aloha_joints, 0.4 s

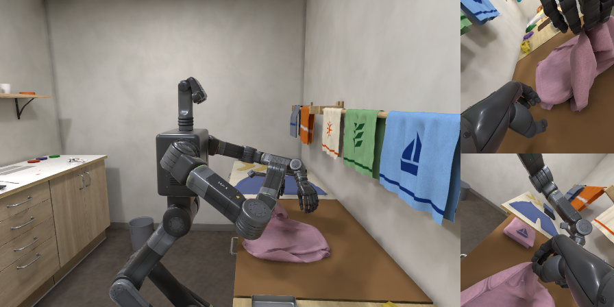R joints 58 27 -64 111 76 -57 -13, 372 69 968, 2 26 -97, 9 96 26, 0, tips 14 44 122, 21 57 125, 4 57 124, -13 53 122, -28 55 109. L joints 68 40 -76 76 106 -55 -53, 537 142 883, 2 -10 -100, -25 96 -10, 39, tips 15 -21 124, 21 -74 126, 4 -76 126, -12 -75 122, -28 -77 109. Torso joints 323. Base. Camera 253 -1152 1390, -6 98 -18, 100 6 -1
[1.187, 0.696, -1.327, 1.320, 1.856, -0.952, -0.929, 0.40, 0.015, -0.021, 0.124, 0.021, -0.074, 0.126, 0.004, -0.076, 0.126, -0.012, -0.075, 0.122, -0.028, -0.077, 0.109, 1.007, 0.476, -1.119, 1.945, 1.319, -0.991, -0.231, 0.00, 0.014, 0.044, 0.122, 0.021, 0.057, 0.125, 0.004, 0.057, 0.124, -0.013, 0.053, 0.122, -0.028, 0.055, 0.109, 0.323, 0.000, 0.000, 0.000]

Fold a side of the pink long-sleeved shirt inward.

[1.145, 0.651, -1.333, 1.305, 1.838, -0.925, -0.969, 0.38, 0.015, -0.021, 0.124, 0.021, -0.073, 0.126, 0.004, -0.073, 0.126, -0.012, -0.074, 0.122, -0.028, -0.076, 0.109, 1.007, 0.476, -1.119, 1.944, 1.320, -0.991, -0.231, 0.00, 0.016, 0.051, 0.119, 0.020, 0.050, 0.123, 0.004, 0.056, 0.124, -0.013, 0.053, 0.122, -0.028, 0.055, 0.109, 0.323, 0.000, 0.000, 0.000]
